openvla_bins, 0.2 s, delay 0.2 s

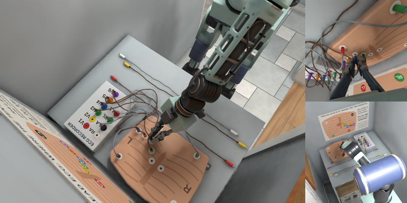R 8 125 753, -46 57 68, 44 81 -38, 11. Base. Camera 828, -5 -39 -92

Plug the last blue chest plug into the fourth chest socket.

129 129 133 128 128 128 0 128 128 128
